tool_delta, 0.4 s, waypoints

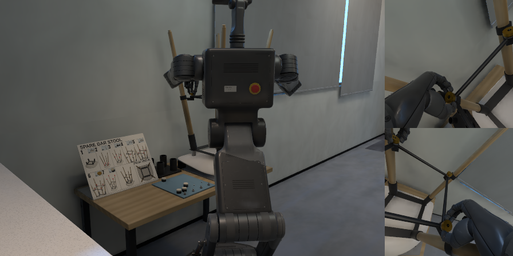R 347 219 2109, 4 100 0, -41 2 91, 26, tips 15 26 124, 23 67 125, 6 68 125, -10 40 66, -21 39 59. L 3 219 2119, -4 100 0, 50 2 -87, 26, tips 15 -28 124, 24 -68 125, 6 -71 125, -10 -40 66, -21 -39 60. Base. Camera 1266, 0 21 98, 100 0 0

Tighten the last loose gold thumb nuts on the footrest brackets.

R503501499500500597479t503527491i498486495m499486494r500500495l501501496 L498499500499501597479t502481494i499508497m499512496r500500496l501500496 B500500500
